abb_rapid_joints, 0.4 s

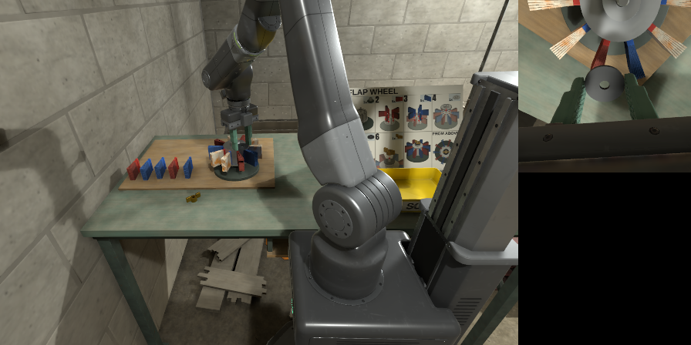R joints 51 34 89 0 57 -2, 309 -409 149, 0 0 -100, -75 -66 0, 42. Torso joints 466. Base. Camera 214 399 558, 4 -84 -54, -100 -3 -3
MoveAbsJ [50.8,33.9,89.2,-0.1,56.8,-1.8], vmax, fine, tool0;
g_MoveTo 42.4;
Set_torso [466.4];
Set_base [0.0,0.0,0.0];

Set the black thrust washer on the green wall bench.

MoveAbsJ [47.8,32.5,106.4,0.0,41.2,1.2], vmax, fine, tool0;
g_MoveTo 29.9;
Set_base [-0.1,0.0,0.0];
